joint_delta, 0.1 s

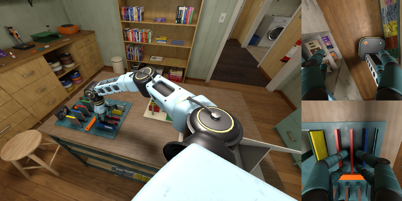R joints 83 32 -108 56 -82 69 93, 588 -270 76, 0 0 -100, -35 94 0, 15, tips 19 -16 131, 19 16 131, -19 16 131, -19 -16 131. L joints 99 104 -96 139 -89 94 -55, 300 358 231, 0 0 -100, 0 -100 0, 112, tips 19 66 131, 19 -66 131, -19 -66 131, -19 66 131. Torso joints 752. Base. Head -55 44. Camera 101 -66 656, 41 -59 -70, -82 -57 0

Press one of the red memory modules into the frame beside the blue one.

R500502500502500500500501t500500500i500499500m500500500r500500500 B500500500
